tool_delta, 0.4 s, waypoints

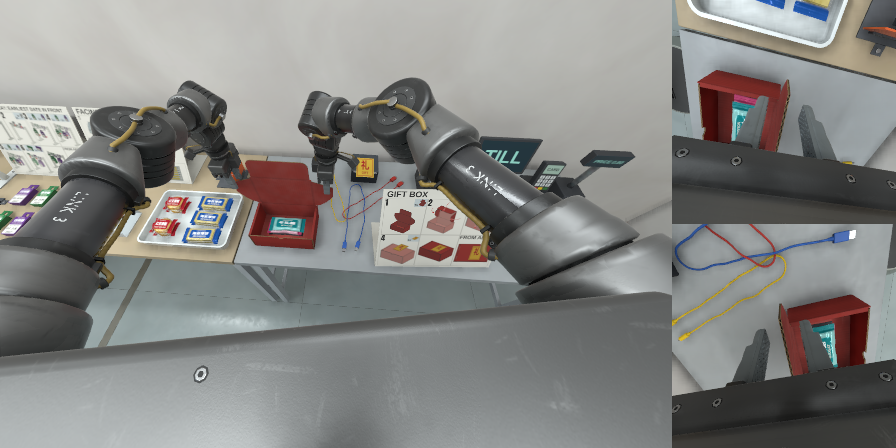R -29 592 511, -1 100 0, -7 0 -100, 35. L -349 591 534, 1 100 0, 7 0 100, 35. Base. Camera 797, 0 86 52, 100 0 0

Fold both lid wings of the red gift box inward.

R500499517500500500500 L500502516500500500500 B500500500
